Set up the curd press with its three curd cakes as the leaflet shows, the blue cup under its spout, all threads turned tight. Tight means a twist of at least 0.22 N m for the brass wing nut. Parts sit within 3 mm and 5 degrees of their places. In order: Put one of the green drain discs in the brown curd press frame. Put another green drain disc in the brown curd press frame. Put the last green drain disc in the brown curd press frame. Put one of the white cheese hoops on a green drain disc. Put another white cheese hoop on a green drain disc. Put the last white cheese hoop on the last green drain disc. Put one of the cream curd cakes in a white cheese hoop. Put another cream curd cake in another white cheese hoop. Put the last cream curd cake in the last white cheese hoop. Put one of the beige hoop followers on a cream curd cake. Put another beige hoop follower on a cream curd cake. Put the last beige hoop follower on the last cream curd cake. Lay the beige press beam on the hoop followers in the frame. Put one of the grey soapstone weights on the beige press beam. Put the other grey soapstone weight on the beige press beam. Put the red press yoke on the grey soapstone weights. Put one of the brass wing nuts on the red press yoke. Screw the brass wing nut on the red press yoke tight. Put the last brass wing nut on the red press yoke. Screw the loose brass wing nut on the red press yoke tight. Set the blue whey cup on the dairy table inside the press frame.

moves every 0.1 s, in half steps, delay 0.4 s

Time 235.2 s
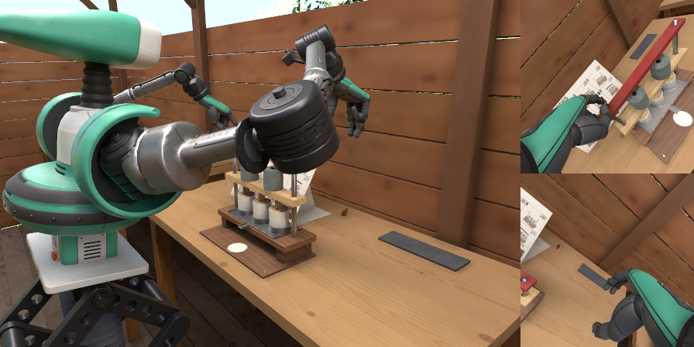C516 R546540467501600501580499559060t515509624i523584625m506584625r490540566l479539559e511521372 L465558554494600498404493472000t533422594i527386620m505460564r490462559l478463554e366535565

hold
L496500496i502504501
L483500487i501504501
L471500482i500502501
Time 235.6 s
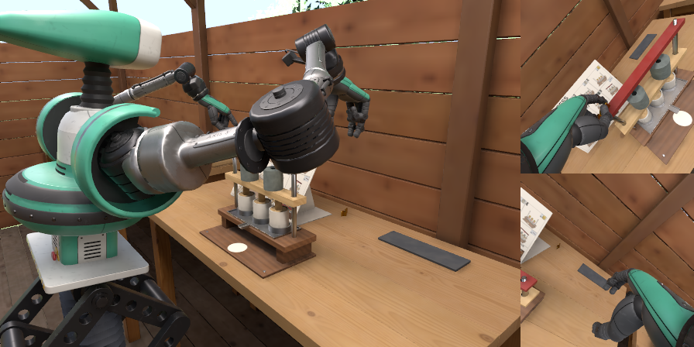C516 R546540467501600501580499559060t515509624i523584625m506584625r490540566l479539559e511521372 L465558554494600498404493472000t533422594i529388621m505460564r490462559l478463554e366535565

L463500486i500503501
L460500501
L463500516i499504501
L472500530
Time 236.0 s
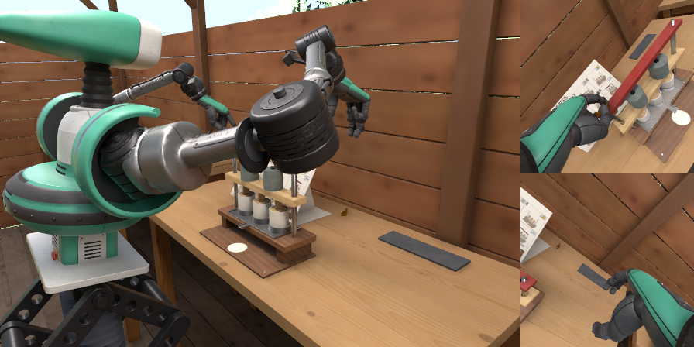C516 R546541467501600501580499559060t515509624i523584625m506584625r490540566l479539559e511521372 L463558552494600498404493472000t533422594i530389621m505460564r490462559l478463554e363535564

L487500539i498502501
L503500540i497502501
L516500537
L528500528
